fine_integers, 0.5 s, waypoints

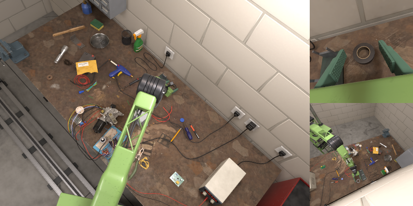R 1083 -246 49, 69 -46 -56, -55 -83 0, 80. Base. Camera 129 -124 1675, 43 -1 -90, 19 -98 10
108284,-24610,4946,24495,-7360,12978,8034,0,0,0

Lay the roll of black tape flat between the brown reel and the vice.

109359,-25329,1731,24535,-7430,13041,8033,-5,-5,-5
